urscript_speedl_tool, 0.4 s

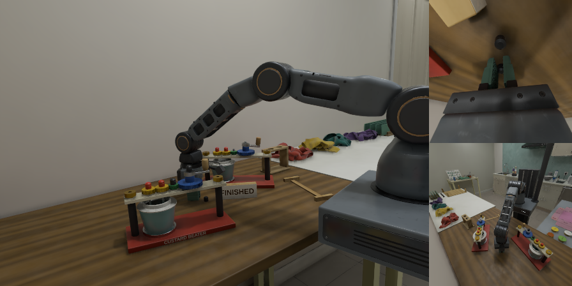R -92 348 878, 0 100 0, -13 0 -99, 14. Base. Camera 365, -1 19 98, 100 6 0

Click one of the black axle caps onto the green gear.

speedl(in_tool([0.018, -0.022, -0.074, 0.00, 0.00, 0.00]), a=5)
rq_move(235)
set_base([0.000, 0.000, 0.000])
